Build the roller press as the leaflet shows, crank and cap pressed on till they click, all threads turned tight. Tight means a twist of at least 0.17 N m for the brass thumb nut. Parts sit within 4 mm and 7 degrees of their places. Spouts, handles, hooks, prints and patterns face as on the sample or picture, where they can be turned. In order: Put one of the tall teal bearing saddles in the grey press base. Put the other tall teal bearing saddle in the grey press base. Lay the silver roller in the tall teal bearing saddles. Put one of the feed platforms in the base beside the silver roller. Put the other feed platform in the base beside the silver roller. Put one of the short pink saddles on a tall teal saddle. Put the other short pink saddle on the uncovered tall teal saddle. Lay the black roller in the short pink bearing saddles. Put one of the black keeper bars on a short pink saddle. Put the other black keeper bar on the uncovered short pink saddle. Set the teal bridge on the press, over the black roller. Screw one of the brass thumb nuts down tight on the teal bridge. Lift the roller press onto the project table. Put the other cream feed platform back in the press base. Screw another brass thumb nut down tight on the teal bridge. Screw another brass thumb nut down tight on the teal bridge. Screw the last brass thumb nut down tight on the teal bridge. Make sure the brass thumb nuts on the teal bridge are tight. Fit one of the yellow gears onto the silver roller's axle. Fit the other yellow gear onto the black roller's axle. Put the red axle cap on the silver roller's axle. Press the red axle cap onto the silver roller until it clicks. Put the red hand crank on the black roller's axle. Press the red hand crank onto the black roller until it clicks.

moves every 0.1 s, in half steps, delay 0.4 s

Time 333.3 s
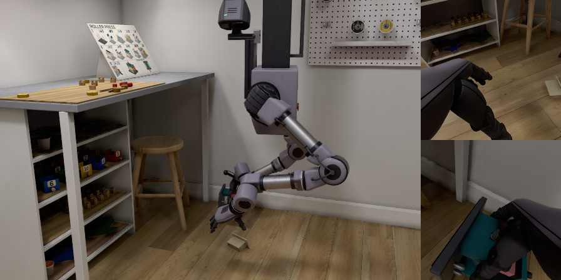C514 R524711789468594506519501598096t515488623i526606624m505606625r484606622l461601604e603630735 L516680627519591538592497461096t515512623i526395624m505394625r484394622l460398603e604607583

Rl501497501
hold
Rt500501500i500499500m500499500r500499500l500499501
R498500499498500499500t500504501i500496501m500495500r500496500l499502499
R499500502t500505501i499495501r500495500l500502499
Rt500507501i499493501m500495500r500495500
Rt499503501i499494500m500495500r500495500
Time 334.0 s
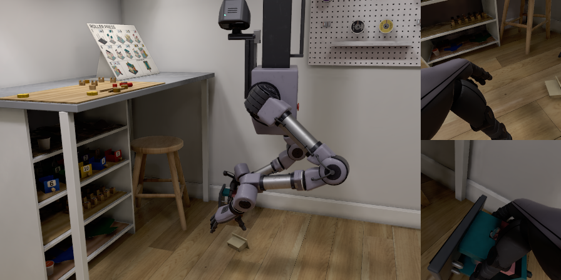C514 R524712788469595506519500598096t515488623i526606624m505606625r484606622l461599604e602631734 L517680627519591538592497461096t515512623i526395624m505394625r484394622l460398603e604607583

Ri500496500m500495500r500495500
Ri500496500m500495500r500495500
Rt500503501i500495500m500495500r500495500
Rt500503501m500495500r500495500
Ri500496500m500495500r500495500
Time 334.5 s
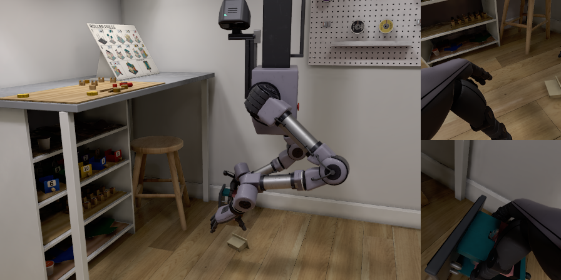C514 R524712789470595505519501598091t516492624i525597626m505599625r485599622l460601604e602630735 L517680627519591538592497461096t515512623i526395624m505394625r484394622l460398603e604607582

Rt500503501i500495500m500495500r500495500
Rt499500500m500495500r500495500
Rt499500500i500495500m500495500r500495500
Rt500501500i500495500m500495500r500495500
Rt500501500i500500499m500495500r500495500
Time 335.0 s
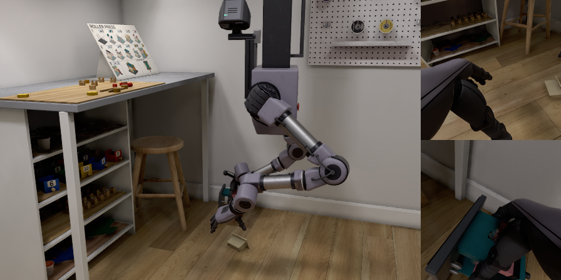C514 R524712789470595505518501598087t515488623i524591625m505591625r485591622l460601604e603630735 L517680627519591538592497461096t515512623i526395624m505394625r484394622l460398603e604607582

Ri500501500m500495500r500495500
Rm500495500r500495500
Rm500495500r500495500
Rm500495500r500495500
Rm500495500r500495500
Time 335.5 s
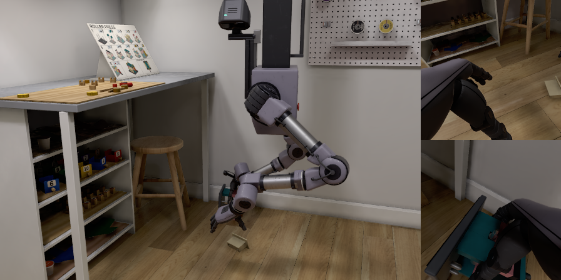C514 R524712789470595505519501598081t515488623i524585625m505583625r486583622l461601604e602630735 L517680627519591538592497461096t515512623i526395624m505394625r484394622l460398603e604607583

Rm500495500r500501500
Rm500495500r500501500
Rt500513503i500496500m500499500r500499500l500498501
Rt500531504i499488499m500495498r500497499
Rt501545501i498480498m500490497r500495499l500497502
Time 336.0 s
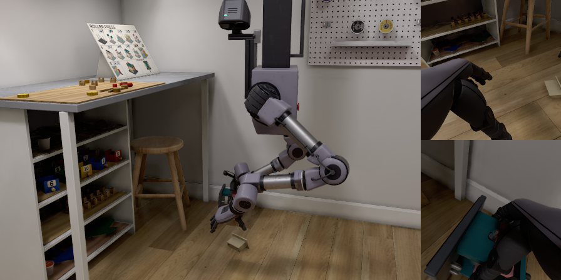C514 R524712789470595505519501598078t515488623i524586625m505575625r487576622l461601604e602630735 L517680627519591538592497461096t515512623i526395624m505394625r484394622l460398603e604607582

Rt501547498i498478497m500487495r501493499l500496502
Rm500487496l500496502
R496498498l500497501
R496494498l500497502
R496488498l500496502
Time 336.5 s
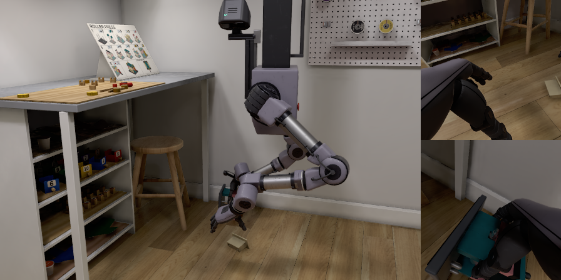C514 R524712789470595505518501598065t516499625i524584625m505574625r487577621l461600604e602630735 L517680627519591538592497461096t515512623i526395624m505394625r484394622l460398603e604607582

R496482498
R496476500
R496470503t501541497i498479497m500489497r500494499l500498501
R496466507
R497466510
R499468511
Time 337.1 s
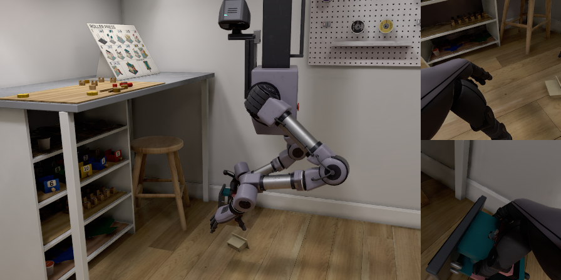C514 R524711788470595504519502598062t516502625i524584625m505574624r487577621l461599605e603630735 L516680626519591538592497461096t515512623i526395624m505394625r484394622l460398603e604607583

R500472509
R502458505
hold
hold
hold
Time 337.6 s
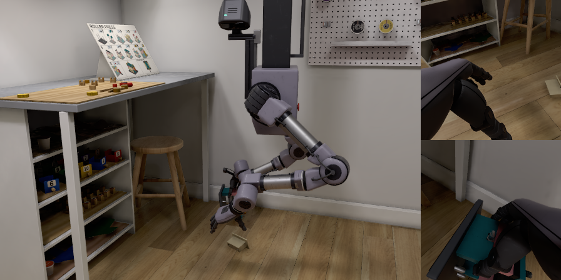C514 R524708788470595504519502598064t515501625i524586625m505574625r486577621l461599605e604629736 L517680626519591537592497461096t515512623i526395624m505394625r484394622l460398603e604607582

hold
hold
R496480507504500500500
hold
hold
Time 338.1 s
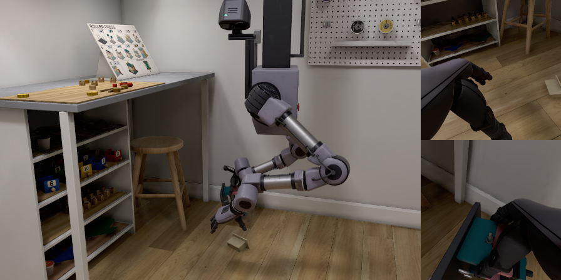C514 R525705788470595504519502598065t513500625i524587625m505574625r487576621l461599605e606629736 L517680626519591537592497461096t515512623i526395624m505394625r484394622l460398603e604607582

R501482507
R497480505
R494480504504500497500
R488480501505500494500
R483478498506500492500
